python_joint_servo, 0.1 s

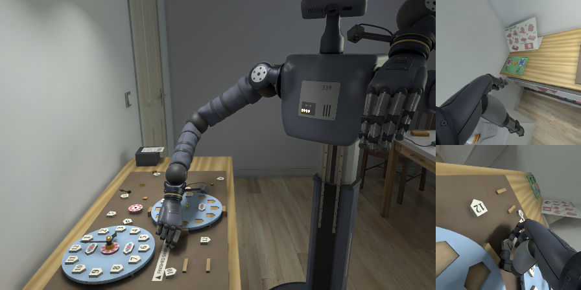R joints 28 54 -56 93 54 -32 -24, 527 -271 16, 24 -17 -96, 59 81 1, 13, tips 18 27 106, 17 66 108, 6 44 66, -9 40 59, -21 40 54. L joints 89 64 -55 122 76 -98 52, 475 268 456, 0 0 -100, -100 0 0, 96, tips 15 12 123, 21 -106 124, 4 -106 125, -12 -107 122, -28 -104 102. Torso joints 807. Base. Camera 1042 403 607, -71 -64 -30, -66 75 -2
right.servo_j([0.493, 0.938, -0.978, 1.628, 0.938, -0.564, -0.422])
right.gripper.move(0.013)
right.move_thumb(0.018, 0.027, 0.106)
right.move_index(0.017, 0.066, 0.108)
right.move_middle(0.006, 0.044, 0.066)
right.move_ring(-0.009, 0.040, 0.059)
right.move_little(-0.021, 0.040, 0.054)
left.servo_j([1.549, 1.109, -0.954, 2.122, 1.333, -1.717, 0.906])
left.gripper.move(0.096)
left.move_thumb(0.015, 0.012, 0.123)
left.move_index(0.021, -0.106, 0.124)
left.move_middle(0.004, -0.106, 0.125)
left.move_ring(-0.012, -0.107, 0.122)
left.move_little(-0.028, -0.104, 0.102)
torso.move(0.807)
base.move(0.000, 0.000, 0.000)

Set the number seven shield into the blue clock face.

right.servo_j([0.493, 0.960, -0.966, 1.672, 0.929, -0.588, -0.395])
right.gripper.move(0.000)
right.move_thumb(0.018, 0.031, 0.104)
right.move_index(0.018, 0.059, 0.105)
right.move_middle(0.006, 0.044, 0.064)
right.move_ring(-0.009, 0.041, 0.057)
right.move_little(-0.021, 0.040, 0.053)
left.servo_j([1.550, 1.110, -0.954, 2.124, 1.334, -1.717, 0.907])
